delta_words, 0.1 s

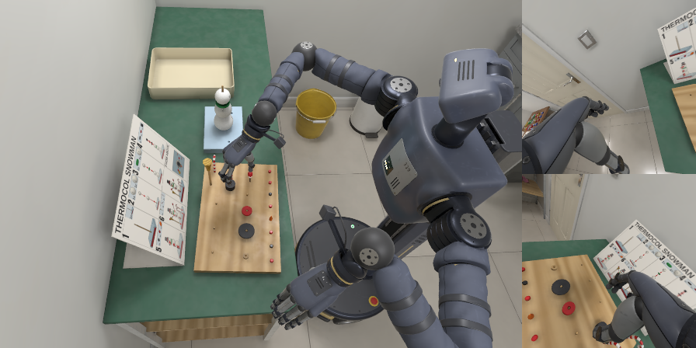R -2 906 579, 5 99 -11, -81 -2 -59, 72, tips 15 3 124, 24 90 125, 7 90 125, -10 40 66, -21 39 60. L 138 740 170, 0 100 0, 88 0 48, 96, tips 15 12 123, 21 -106 124, 4 -106 125, -13 -107 122, -28 -104 102. Base. Camera 1090, 6 84 54, 100 -7 0

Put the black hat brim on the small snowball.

R right 13 down 27 near 47 tipaway 3 ccw 2 tipleft 2 close 1t500500500i500500500m500500500r500500500l500500500 L down 1
